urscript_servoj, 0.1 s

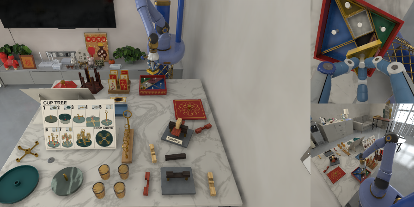R joints 71 33 64 139 126 -38 41, 350 -80 164, 0 -1 -100, -100 10 0, 8, tips 0 -14 146, 11 7 145, -8 5 146. Torso joints 584. Base. Camera 1806 -69 1027, -77 0 -64, 0 100 0
servoj([1.2405, 0.5821, 1.1159, 2.4196, 2.1999, -0.6710, 0.7171])
rq_move(240)
set_thumb([0.000, -0.014, 0.146])
set_index([0.011, 0.007, 0.145])
set_middle([-0.008, 0.005, 0.146])
set_torso([0.584])
set_base([0.000, 0.000, 0.0000])

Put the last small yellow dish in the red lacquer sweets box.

servoj([1.0694, 0.6418, 0.8827, 2.4432, 2.0048, -0.5460, 0.8708])
rq_move(255)
set_thumb([-0.001, -0.006, 0.143])
set_index([0.000, -0.001, 0.138])
set_middle([0.001, 0.002, 0.142])
